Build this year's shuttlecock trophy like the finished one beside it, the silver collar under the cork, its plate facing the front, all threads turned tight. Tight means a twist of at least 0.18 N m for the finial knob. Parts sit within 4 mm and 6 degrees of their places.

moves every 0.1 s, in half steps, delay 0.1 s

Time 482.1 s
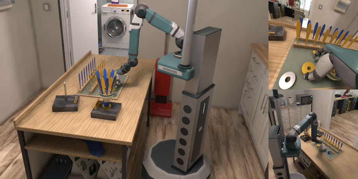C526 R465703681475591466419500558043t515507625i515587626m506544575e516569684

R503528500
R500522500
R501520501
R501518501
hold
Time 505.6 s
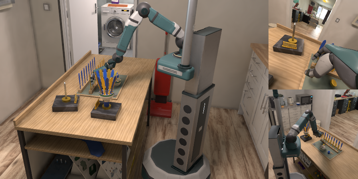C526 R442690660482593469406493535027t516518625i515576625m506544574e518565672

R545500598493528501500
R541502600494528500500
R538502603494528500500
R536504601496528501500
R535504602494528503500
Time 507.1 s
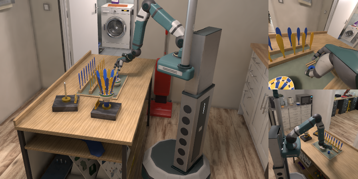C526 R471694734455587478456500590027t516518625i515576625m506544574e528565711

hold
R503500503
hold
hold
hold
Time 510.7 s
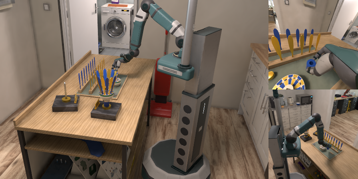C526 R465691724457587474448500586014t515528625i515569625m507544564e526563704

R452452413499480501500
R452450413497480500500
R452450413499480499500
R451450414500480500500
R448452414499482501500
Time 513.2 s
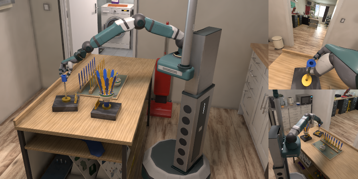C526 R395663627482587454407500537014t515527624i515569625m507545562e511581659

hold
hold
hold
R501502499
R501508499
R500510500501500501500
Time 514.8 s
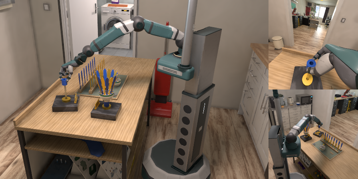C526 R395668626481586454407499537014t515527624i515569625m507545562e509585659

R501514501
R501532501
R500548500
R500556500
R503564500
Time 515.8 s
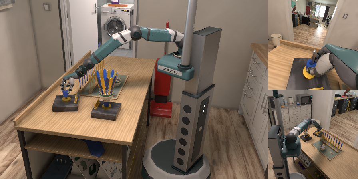C526 R395691626481587454407499537014t515527624i515569625m507545562e506600658

R501514501
hold
hold
Rt501510498i502489498
Rt500503499i500496499
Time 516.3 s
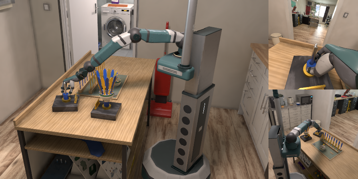C526 R395694626481586454407499537014t515527624i515569625m507545562e505603658

R500500500t500499500i500501500
Rt500497500i500503500
Rt500495500i500505500
Rt500491500i500508500m500499505
Rt500493500i500504500m500499506
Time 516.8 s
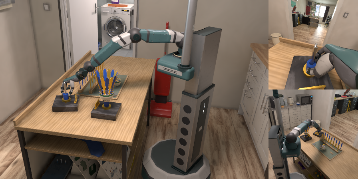C526 R395694626481586454407499537021t514523624i515573626m507545563e505603658

Rm500501507
Rt501499500m500500506
Rm500500505
R501496501m500499504
R504482510
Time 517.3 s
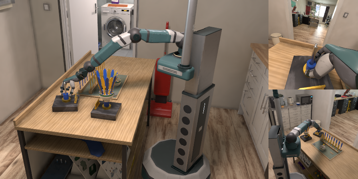C526 R395694626481586454407499537028t515518624i515576626m507544572e505603658

R508468520500502500500
R518458527500504500500
R531458532500504500500t500495500i501505500
R554480536
R579506538501502499500i500504500
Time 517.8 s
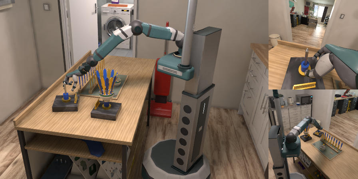C526 R400686632479586454408498539030t515516624i515578626m507543574e507591660

R591516540503502497500
R594516540503502497500
R595516541503502497500
R597516543503502497500
R595516541503502497500
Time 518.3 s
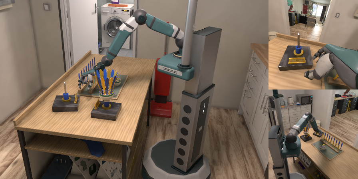C526 R424690643479587456409499541034t515513624i515581626m507543574e513575664

R597518540503502497500
R595520541503502497500
R594520540504502496500
R594520540504504496500
R594518540503504497500
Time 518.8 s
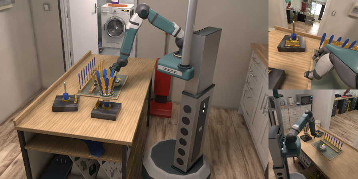C526 R450695654480589459410499543034t515513624i515581626m507543574e517567668

R590514538503504497500
R581514535503504497500
R558526525503502497500
R532536513
R511526506
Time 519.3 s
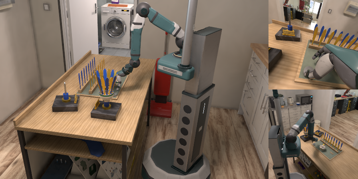C526 R470700663480590462411499546034t515513624i515581626m507543574e517566673

hold
hold
R500500500
R500504500
R500516500
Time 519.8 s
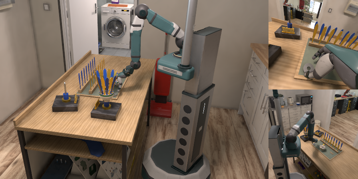C526 R471703663481591463411500546034t515513624i515581626m507543574e516568673

R499526501
R497528500
R500524500
R501520501
R501518501
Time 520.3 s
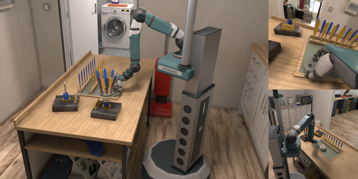C526 R471709663481591463411500546034t515513624i515581626m507543574e512574673

hold
R500504500
hold
Rt500502500i500495500
hold
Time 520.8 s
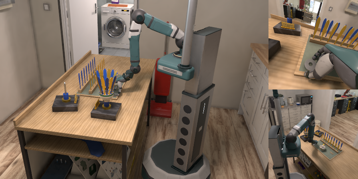C526 R471711663480591463411500546035t515513624i515581626m507543574e511576673

Rt500501500i500495500
Ri500494500
Ri500494500
Ri500494500
Ri500493500
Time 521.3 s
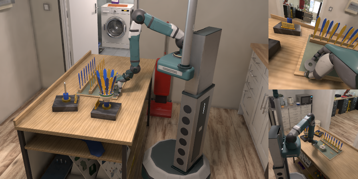C526 R471711663480591463411500546030t515513624i515573626m507543574e511576673

Ri500493500
Ri500493500
Ri500493500
Rt500505500i500495499
Rt500511499i501491497m500500498
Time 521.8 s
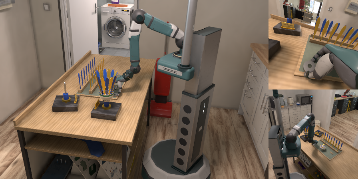C526 R470710663480591463411499546028t515512624i515566626m507543574e511576673

Rt501516498i502488496m500500497
Rt501516498i502487496
Rt501517498i502486496m500500497
Rt500512499i501490498m500500497
Rt500510499i501491498m500500497
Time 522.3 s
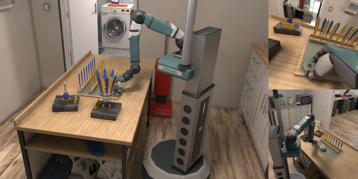C526 R471711663481591463411500546025t515515624i515565626m507544570e511576673

Rt500508499i501493498m500500497
Rt500510499i501491498m500500497
R500500500t500508499i501493498m500500497
R500486500t500509499i501492498m500501498
R497466500t500508499
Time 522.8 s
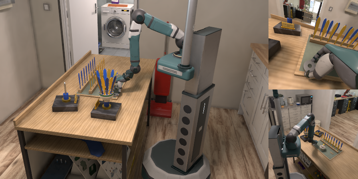C526 R471710663481591463411500546026t515514624i515566626m507544566e511576673

R485452493i501492498
R464450482500496500500
R440454472500494500500
R420456463500492500500
R413456459500492500500
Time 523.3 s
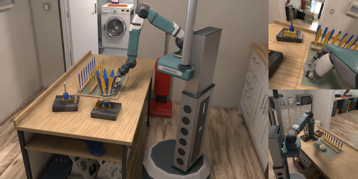C526 R461699659482591462410500543026t515514624i515566626m507545565e517567671

R413452459500494500500t500509499
R413450459500494500500t500511499i501491498
R412450460500494500500t500510499m500500499
R413452459499494501500t500509499i501492498
R413454459499494501500t500508499
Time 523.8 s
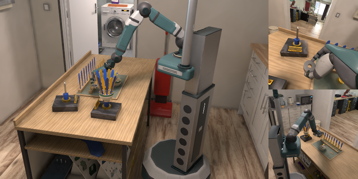C526 R438686648485591461407500537026t515515624i515566626m507545565e519564667

R413454459
R413454459499496501500t501509499m499500501
R412456460501496501500t501510499i502490498m499500500
R412454460501496501500t501512499i502489497
R414454460499496501500t501513499i502488497m500500499
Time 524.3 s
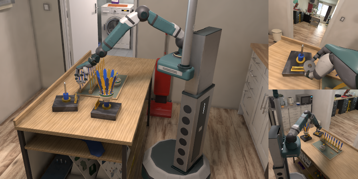C526 R414674637486591460406500533026t515514624i515566626m506545564e516569663

R417454460499496501500t501515498i502487496
R424460465t501516498i502485496m500500499
R433470470500498503500
R454494481500498503500
R479518493t501515498
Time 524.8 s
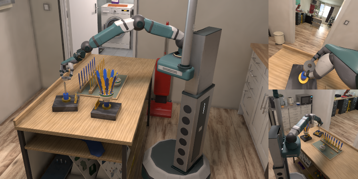C526 R394664628487591460405500530025t515515625i515565626m506545563e510583660

R494520497t501514498i502487496
R500508500t501509499i501491498m500501499
Rt501508499i501493498m500501500
Rm500500501
Rm500499502
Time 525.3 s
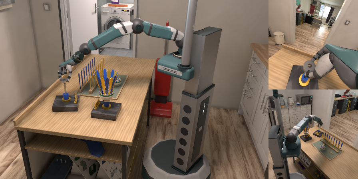C526 R393668627487591460405500530026t515515624i515566626m506545563e508588659

R500502500
R500508500
R501510501
R501510501
R501510501499502499500
R501510501
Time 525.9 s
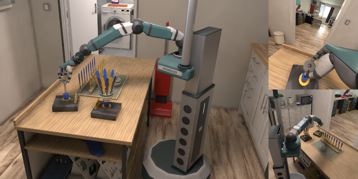C526 R393670627487591460405500530026t515515624i515566626m506544564e508589659

R501510501500500500500
R501510501
R500510500
R500510500
hold
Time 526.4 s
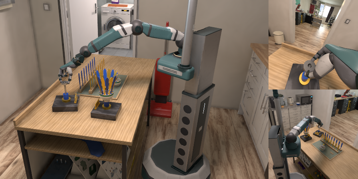C526 R393672627487591460405500531026t515515624i515566626m506544564e507591659

hold
hold
R500500500
hold
R500512500
R501524501
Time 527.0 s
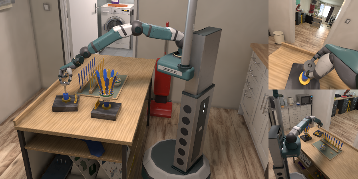C526 R393673627487591460405500531026t515515624i515566626m506544564e507591659

R501540501
R500548500
R500550500
R501548499
R500538500
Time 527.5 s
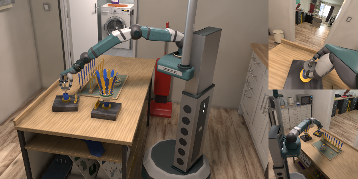C526 R393684627487591460405500531026t515515624i515566626m506544564e506598659

R500526500
R501514501
hold
R501502501
hold
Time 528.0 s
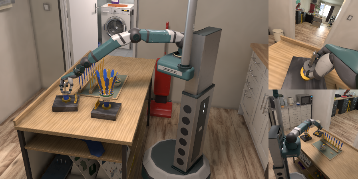C526 R393690627487591460405500531026t515515624i515566626m506544564e505603658

Rt500507500i500493499m500500501
Rt500503500i500497500
Rt500499500i500501500m500500499
Rt500497500i501503500m500500499
Rt500495500i501505500
Rt500491499i500515499m500499503
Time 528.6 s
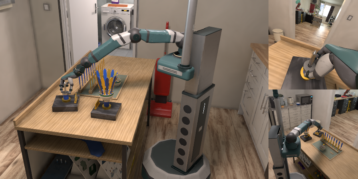C526 R393690627487591460405500531029t515513625i515569626m506544564e505603658

Rt500496499i500512499m500500506
Rt500502500m500500506
R500498500t500506500i500502500m500500506
R501488504m500500505
R503474511500502500500
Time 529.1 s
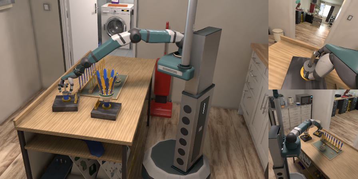C526 R393690627487591460405500531037t515511624i516581625m506543572e505603658

R505464517
R507460519500502500500
R504472513
hold
hold
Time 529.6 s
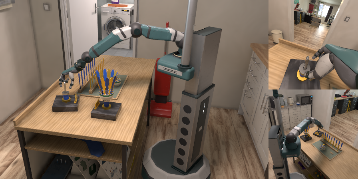C526 R394682631486591460405500532035t515513624i515581625m506544574e506595660

R500500500
hold
Rt500498501i500502501m500500503
Rt500492501i502510501m499503518
Rt500483501i505518500m498519539
Rt500479499i506519499m500551546
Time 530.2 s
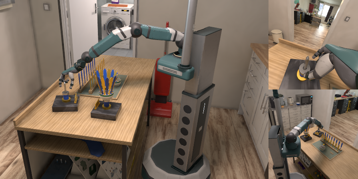C526 R394682631486591460405500532043t515508625i516588627m506544585e506595660

Rt500483498i506512499m501554533
Ri504507499
Ri502503499m501521500
hold
hold
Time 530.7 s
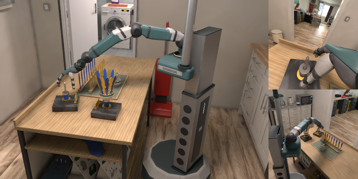C526 R394682631486591460405500532096t515488623i523605625m506603626e506595660

hold
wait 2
R511486514500502500500
R522474529499506499500
R533460546496510499500
R543458559494514497500
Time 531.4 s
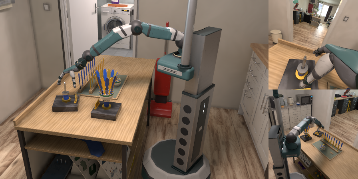C526 R396680634486590460406500534096t515488623i523606624m506606625e507589661

R550456574493518496500
R555458583492522494500
R561462589490524493500
R563466589489526491500
R563472589489526491500
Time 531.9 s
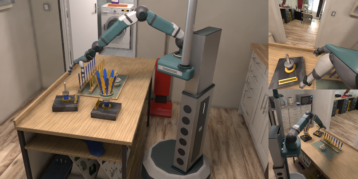C526 R410669653481588456413506550096t515488623i523606624m506606625e516569670

R565478590490526490500
R568484590490528490500
R568488590490528490500
R569492589490528490500
R570494590492528489500
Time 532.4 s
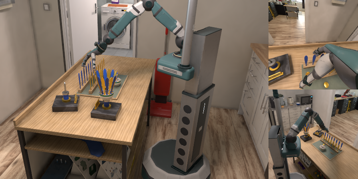C526 R427663676476585453429518568096t515488623i523606624m506606625e527555679

R572498589493528490500
R572502589493528490500
R570506590492528489500
R570508590492528489500
R570508590493528490500
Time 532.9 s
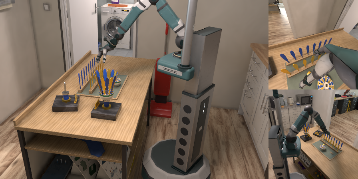C526 R446663698471583453451529582096t515488623i523606624m506606625e536547687

R573510590493528490500
R573512590492528489500
R570514590492528489500
R570516590492528489500
R572516592492530489500
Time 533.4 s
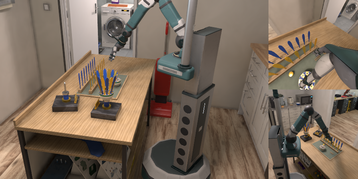C526 R465666721467583456477539589096t515488623i523606624m506606625e543544696

R572516592493530490500
R573516590493530490500
R572516589492528491500
R572516589492528491500
R573516590492528491500
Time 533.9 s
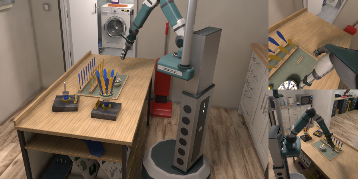C526 R483670744462583459506546588096t515488623i523606624m506606625e548545706

R573514590492530491500
R572514589490528493500
R572514589490528493500
R573514590490528493500
R575514589490528493500
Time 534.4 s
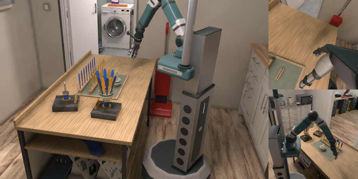C526 R502674767458583462532552579096t515488623i523606624m506606625e553548718

R573514588489528494500
R572514586489528494500
R573516585489528494500
R573516585487528496500
R572516583487528496500
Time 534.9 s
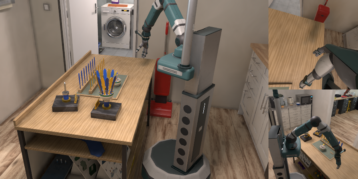C526 R521677790453581465554557562096t515488623i523606624m506606625e560556732

R569514583490526496500
R564512578492522497500
R557508568494518497500
R544506552497514500500
R530502537500510500500
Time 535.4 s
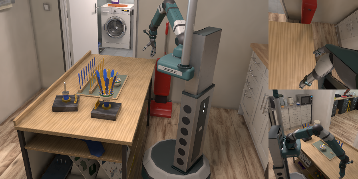C526 R538681811449580468568560542096t515488623i523606624m506606625e568568744

R517500520
R506500506500502500500
hold
hold
hold
hold
